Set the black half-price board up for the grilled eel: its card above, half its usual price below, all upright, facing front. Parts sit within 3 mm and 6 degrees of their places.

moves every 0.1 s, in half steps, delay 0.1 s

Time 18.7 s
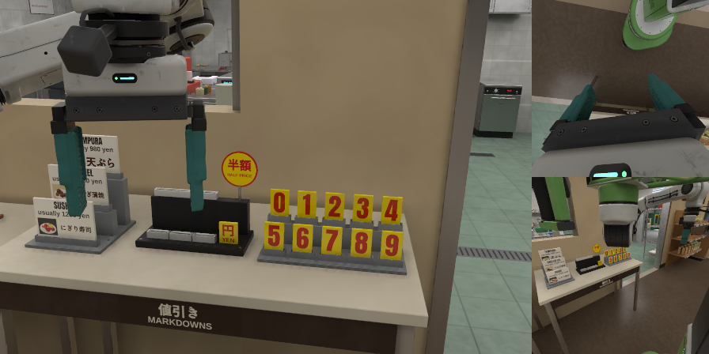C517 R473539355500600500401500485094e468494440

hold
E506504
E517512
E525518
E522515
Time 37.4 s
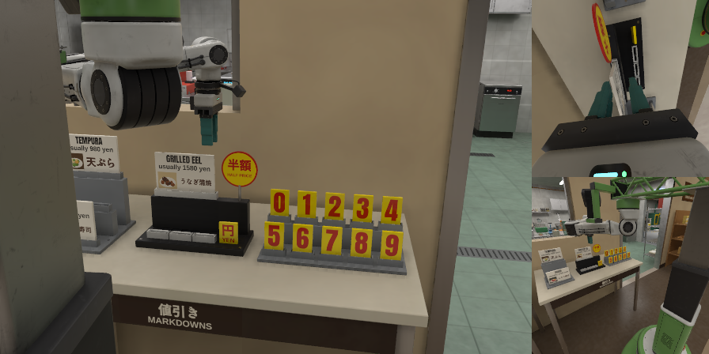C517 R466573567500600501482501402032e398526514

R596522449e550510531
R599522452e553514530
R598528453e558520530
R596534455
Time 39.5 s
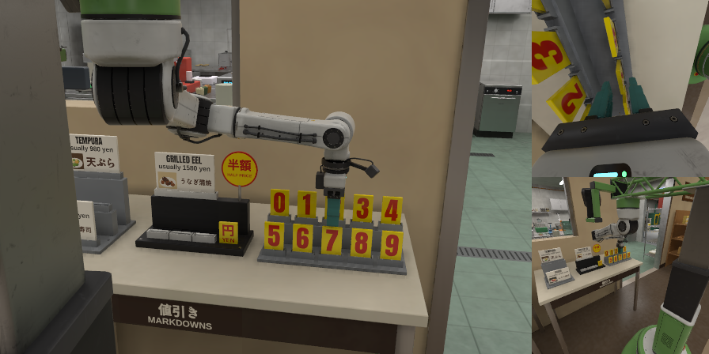C517 R543615533500600500482500402032e458548527

R499534502
R498546499
R498546499
R500536500
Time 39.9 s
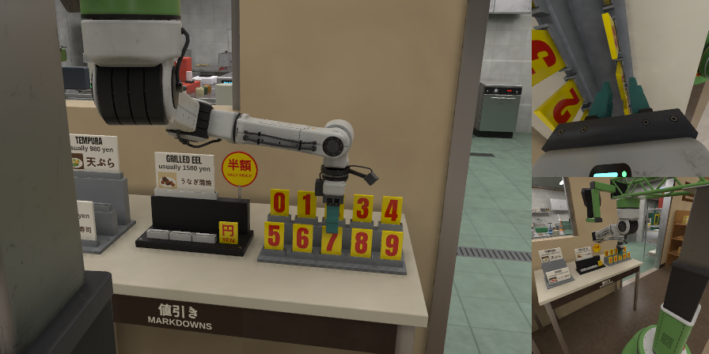C517 R543621533500600500482500402032e458550526

R502524501
hold
R498502499
hold
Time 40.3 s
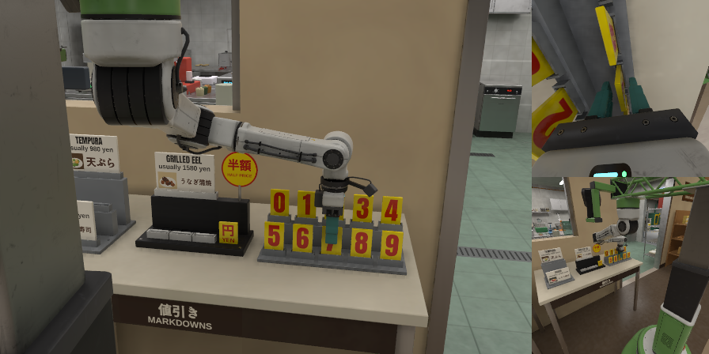C517 R543627533500600500482500402032e458553525

R500498500500500500468
hold
hold
hold
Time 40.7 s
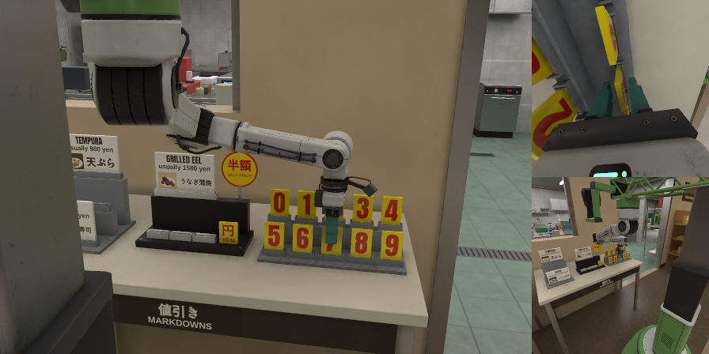C517 R543627533500600500482500402030e458553526

R500500500
hold
hold
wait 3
R500480500
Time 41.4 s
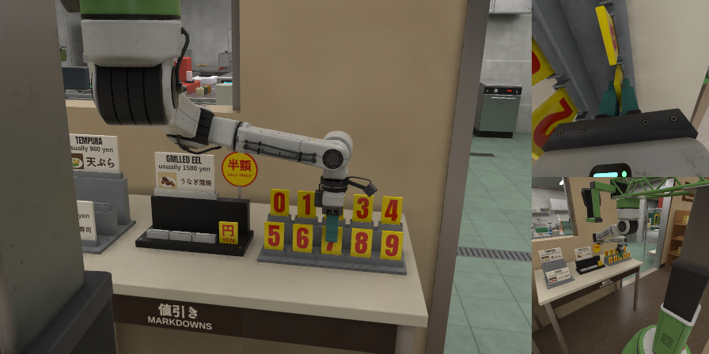C517 R543626533500600500482500402011e458553526

R500460500
R501442506
R497436513e492470509
R486440530e485472509
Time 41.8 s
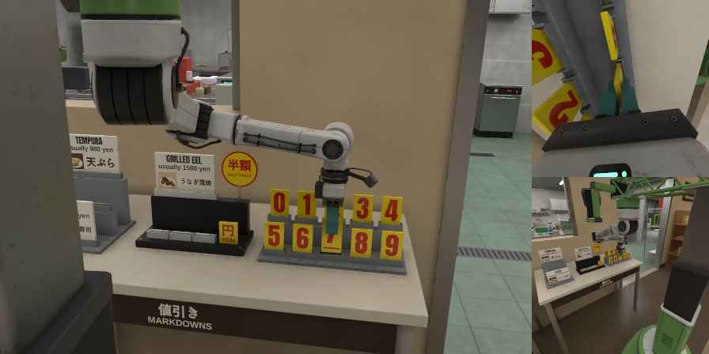C517 R543620534500600500482500402011e458549527

R469454544
R441466547
R417474538
R399480528
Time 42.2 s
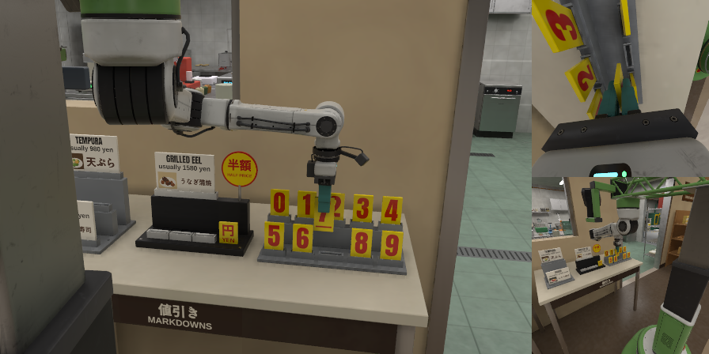C517 R536609542500600500482500402011e451544529

R393484523
R391488519
R391490517e404498475
R391492514
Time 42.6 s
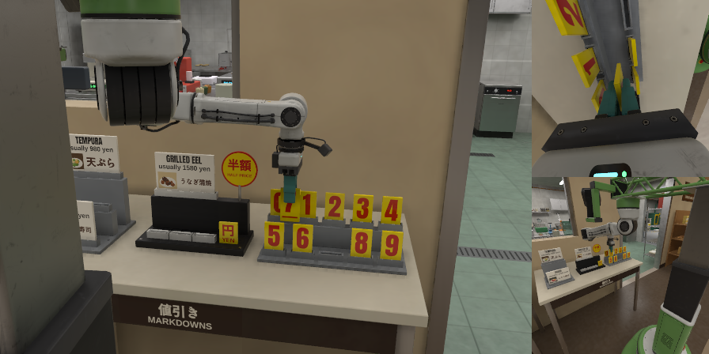C517 R514606547500600500482500402011e430541526

R391492514
R389494515
R389496515
R391496517
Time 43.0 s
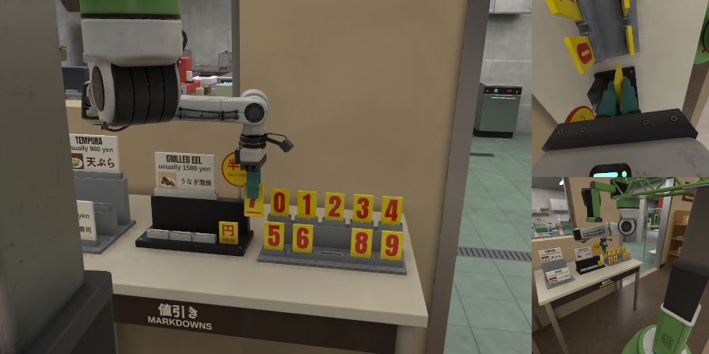C517 R490604550500600500482500402011e410540519

R391496517
R391498517e431496449
R391500517
R391502517
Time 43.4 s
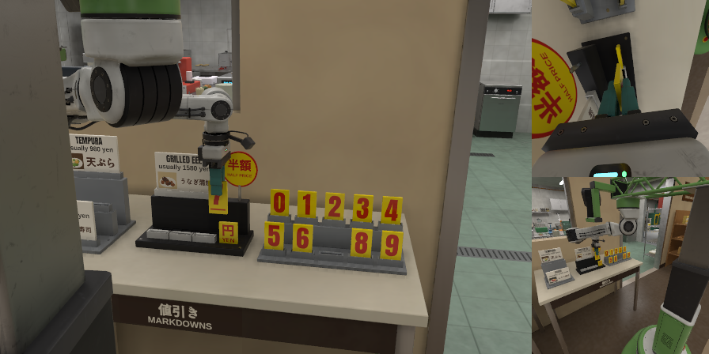C517 R467604554500600500482500402011e394538509

R391504517
R392510518
R395516518
R408526515
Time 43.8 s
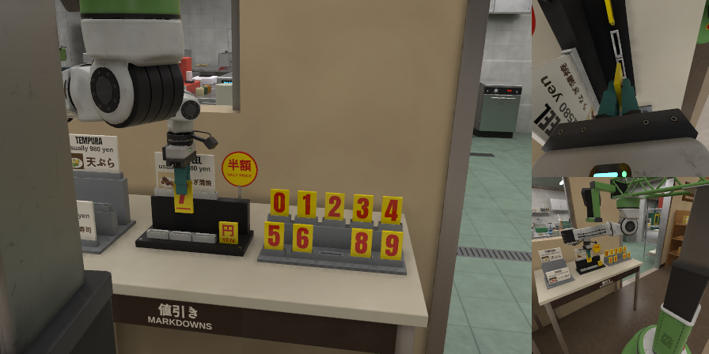C517 R444605557500600500482500402011e382536498

R427534513
R458540507
R482536503
R497524500
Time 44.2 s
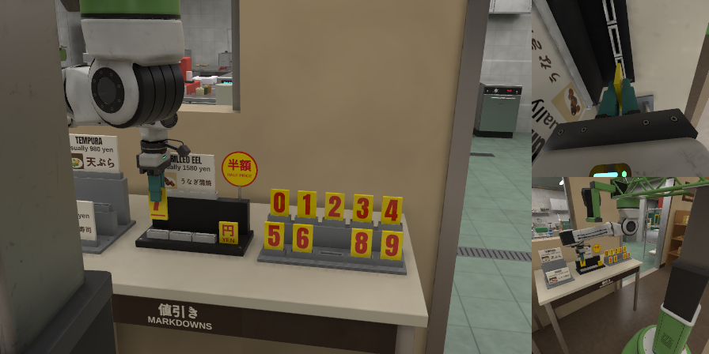C517 R428612560500600500482500402011e378538492

hold
hold
hold
hold
R501508498e501516496
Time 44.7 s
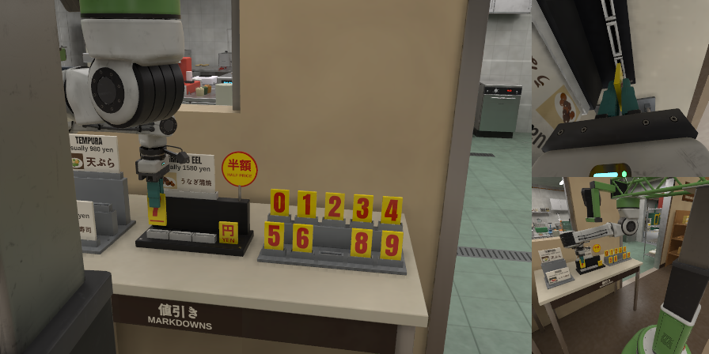C517 R428615560500600500482500402011e378539492

R501520498e503520497
R501526498
R500524500
R500522500
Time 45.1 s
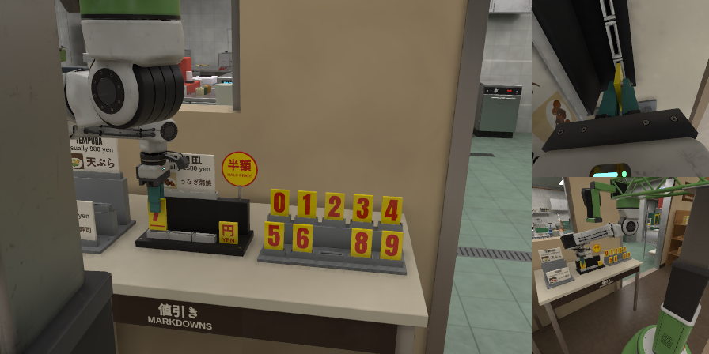C517 R428619560500600500482500402011e379542491

R500520500
R500518500
R500514500
R500508500
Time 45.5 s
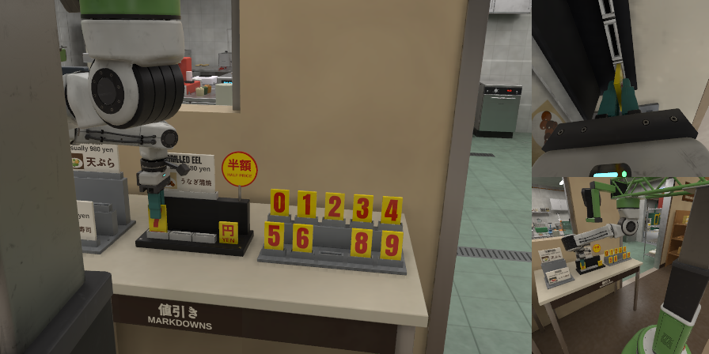C517 R428623560500600500482500402011e380545492

hold
hold
R500500500500500500521
hold
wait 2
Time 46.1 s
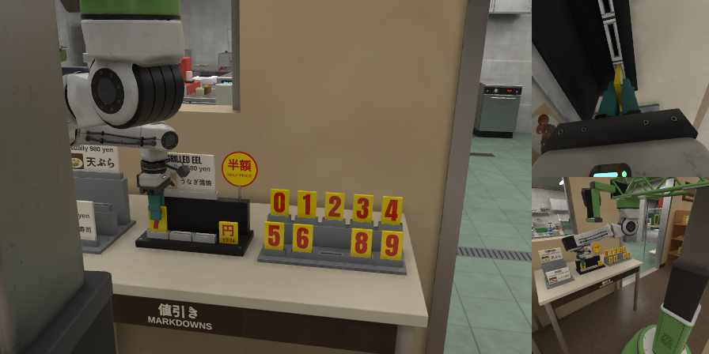C517 R428624560500600500482500402014e380545492

hold
R501498498
hold
hold
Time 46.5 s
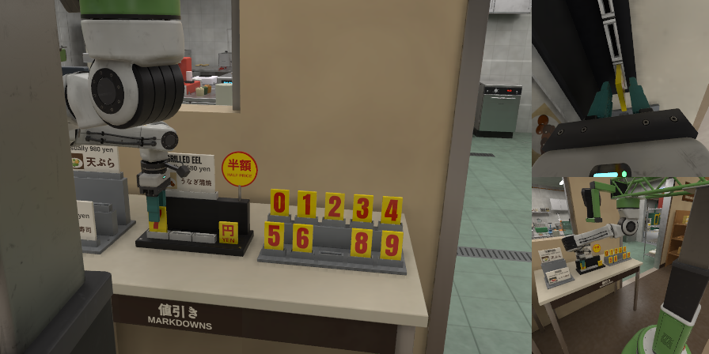C517 R428624560500600500482500402032e380545492

hold
hold
hold
hold
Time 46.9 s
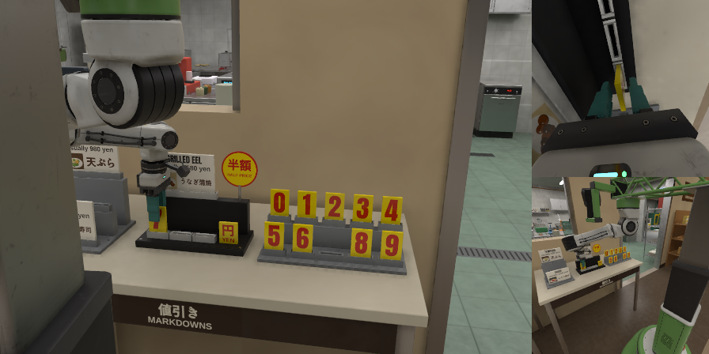C517 R428624560500600500482500402032e380545491

hold
hold
hold
hold
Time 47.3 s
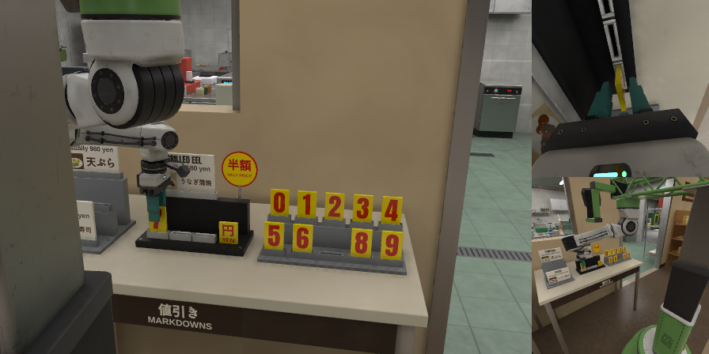C517 R428624560500600500482500402032e380545491

hold
hold
hold
R500496500
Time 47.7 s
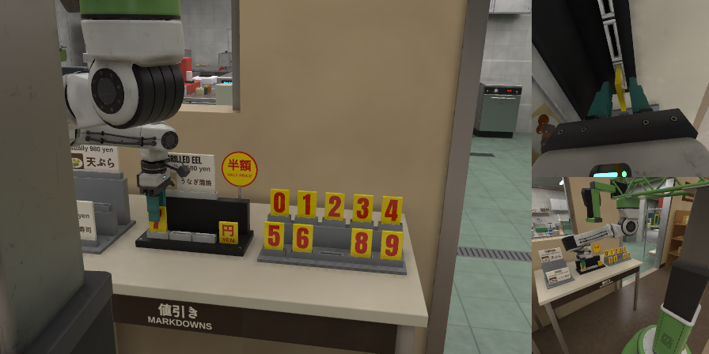C517 R428624560500600500482500402032e380545491

R500478500
R501456498
R508442496
R521440496
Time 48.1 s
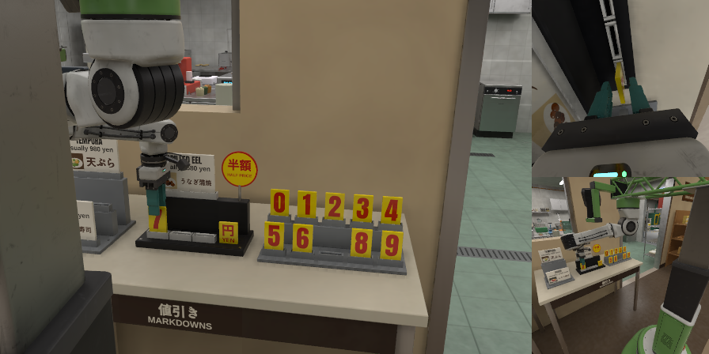C517 R428618560500600500482500402032e379543491

R553448492
R582460485
R601474477e532500539
R608482475e540510543
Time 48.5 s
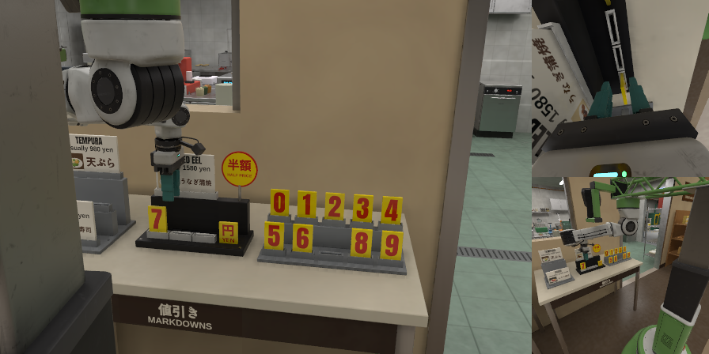C517 R444607557500600500482500402032e382537498

R613488476
R611492475
R611494475
R611494475
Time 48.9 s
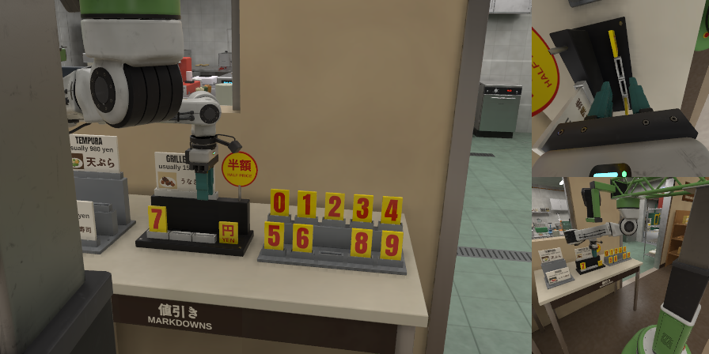C517 R465606552500600500482500402032e390539506

R611494475
R611496475e576514546
R611496475
R611498475
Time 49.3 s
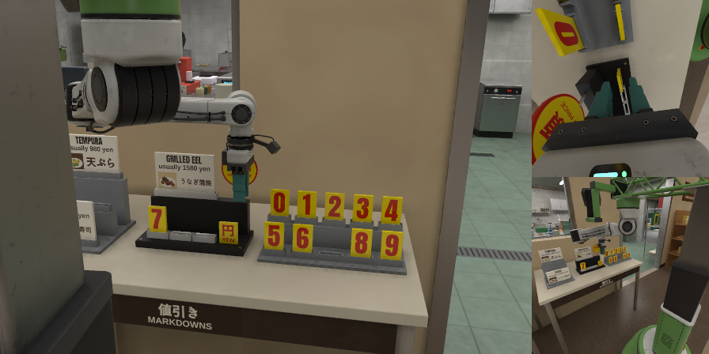C517 R488605547500600500482500402032e406540516

R613496476
R613496476
R611498475
R610500473e599508521
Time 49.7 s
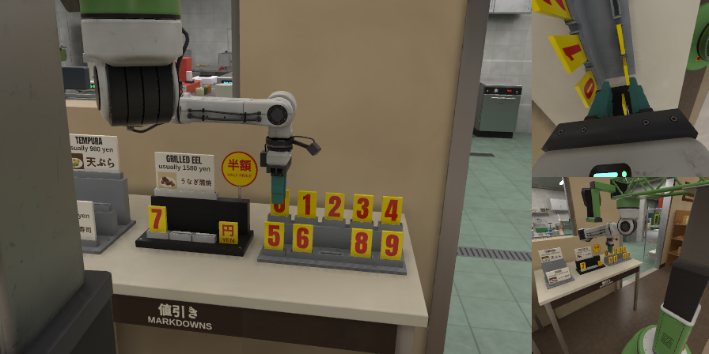C517 R512604542499600500482500402032e425541525

R611498475e604510515
R612498473
R612500473
R611502475
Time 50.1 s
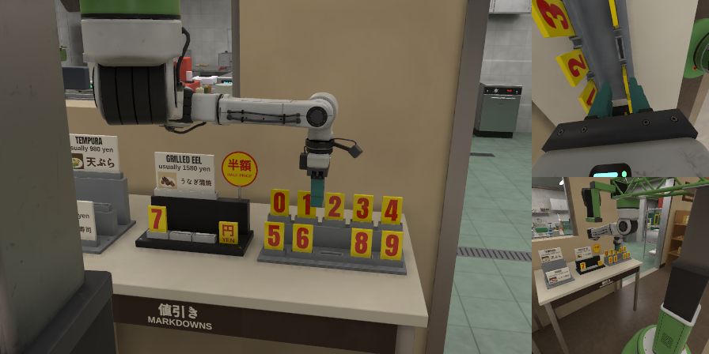C517 R536604536499600500482500402032e448543529

R611502475
R610504473
R611508475
R607512477
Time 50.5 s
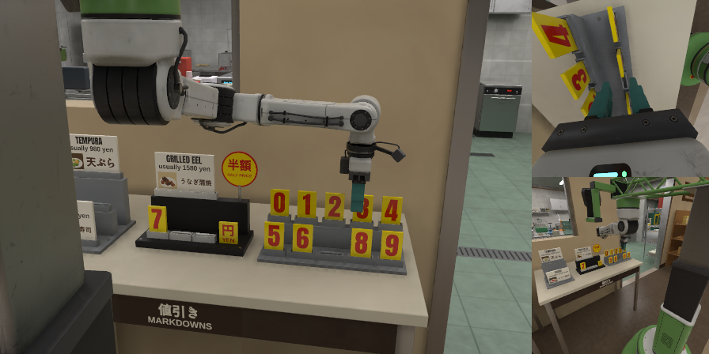C517 R560605531499600500482500402032e471542527

R592522480
R572532484
R542538490
R517536496
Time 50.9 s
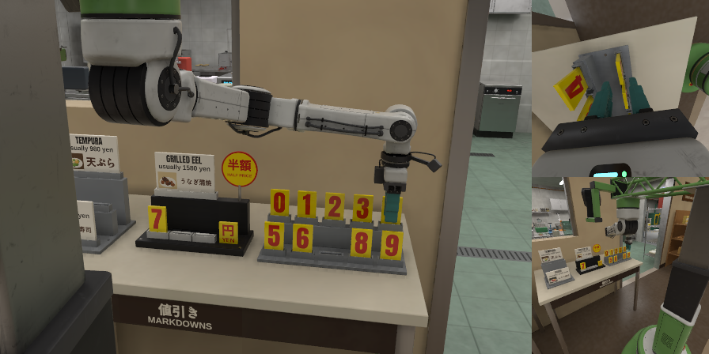C517 R578611527499600500482500402032e492542520

R502522501
R500508500
hold
hold
R500516500
